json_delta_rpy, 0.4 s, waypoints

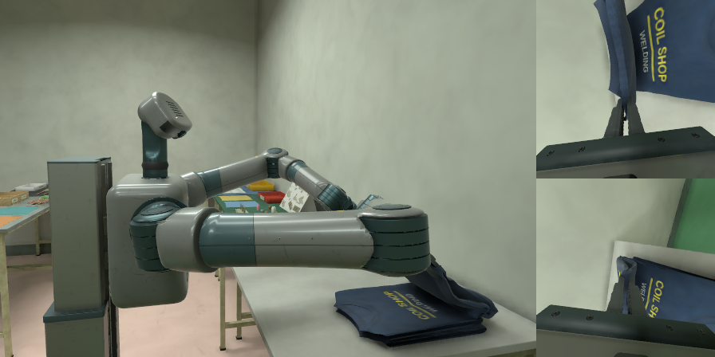R 771 -178 177, 76 2 -65, -65 -1 -76, 9. L 766 44 178, 76 2 -64, -64 -2 -77, 9. Base. Camera 95 -966 520, 26 96 -11, 97 -26 1

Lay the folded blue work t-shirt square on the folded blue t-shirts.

{"right": {"position": {"x": -99.9, "y": -3.2, "z": -105.2}, "rotation": {"roll": 0.2, "pitch": -4.2, "yaw": 0.1}, "grip": 0.06}, "left": {"position": {"x": -99.6, "y": -2.5, "z": -105.2}, "rotation": {"roll": 0.0, "pitch": -3.6, "yaw": 0.0}, "grip": 0.05}}
